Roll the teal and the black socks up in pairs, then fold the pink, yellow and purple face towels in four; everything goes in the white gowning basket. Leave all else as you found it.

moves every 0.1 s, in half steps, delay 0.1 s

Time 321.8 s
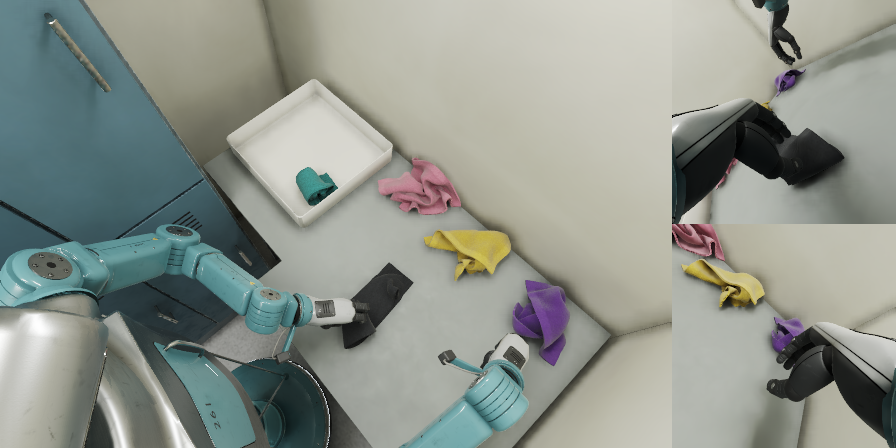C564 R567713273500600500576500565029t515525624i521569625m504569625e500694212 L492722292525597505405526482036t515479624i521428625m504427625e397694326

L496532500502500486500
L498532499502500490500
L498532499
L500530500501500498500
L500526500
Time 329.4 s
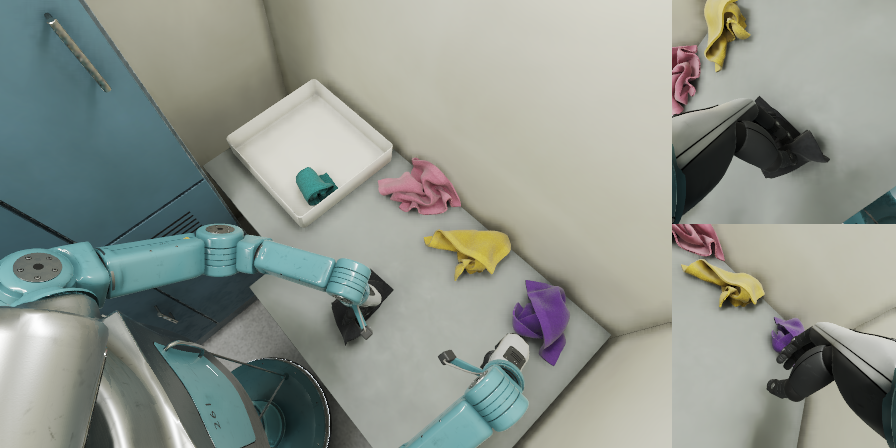C564 R567713273500600500576500565029t515525624i521569625m504569625e500694212 L495726294458584465434446448007t512469625i521449626m503446625e429680320

L509502510489488515500e522478499
L509504510487488514500e520484494
L509504510485488513500e519482495
L509506510486488511500e520476500
L509508510488488512500e521472498
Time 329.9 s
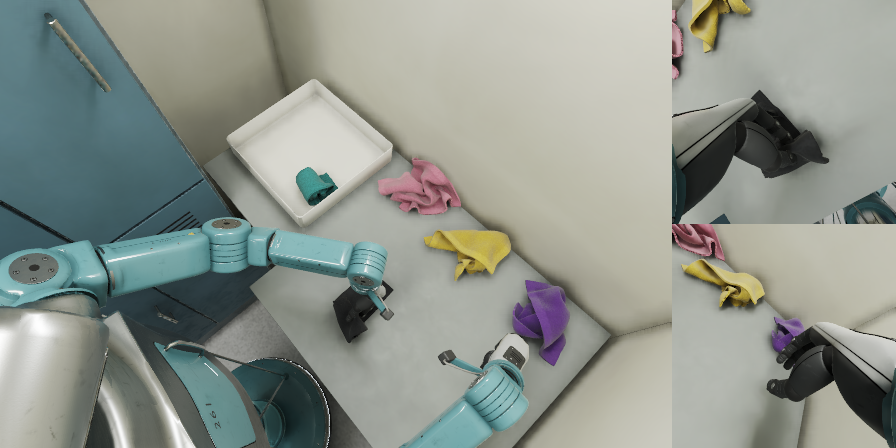C564 R567713273500600500576500565029t515525624i521569625m504569625e501694212 L497726297452573451448432448006t511469625i521449626m503446625e435674320

L511508514488488512500e525470493
L513508515488488512500e528468486
L513510515490488507500e523474486
L515508515497488503500e516480488
L514508517499490502500e517480486
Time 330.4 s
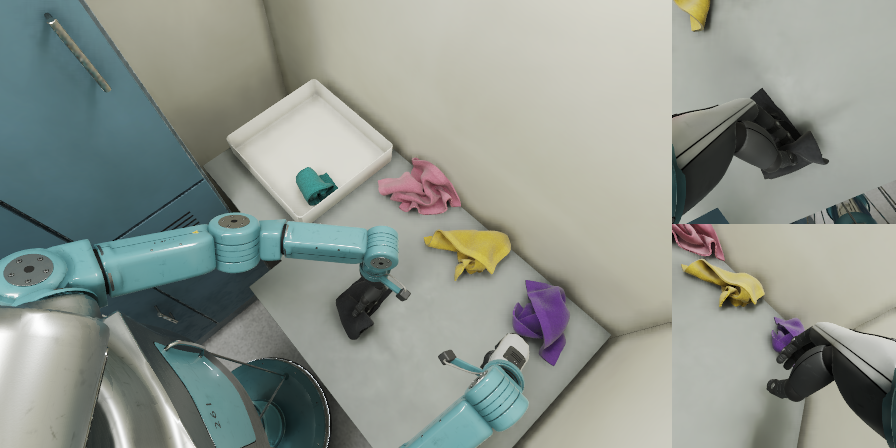C564 R567713273500600500576500565029t515525624i521569625m504569625e501694212 L500728299451562439461422451006t511469625i521449625m503446625e441666318

L515510515500492500500e520480480
L511506514500494500500e517480481
L508504508500496500500e514484484
L504502506500496500500e510494491
Le503498497
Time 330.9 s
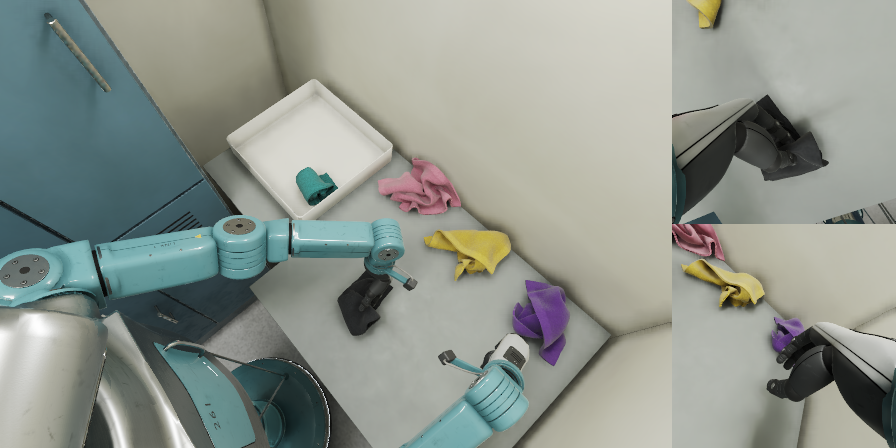C564 R567713272500600500576500565029t515525624i521569625m504569625e500694212 L503730303456561435465421449006t511469625i521449625m503446625e446661313

hold
L500500500
hold
hold
hold
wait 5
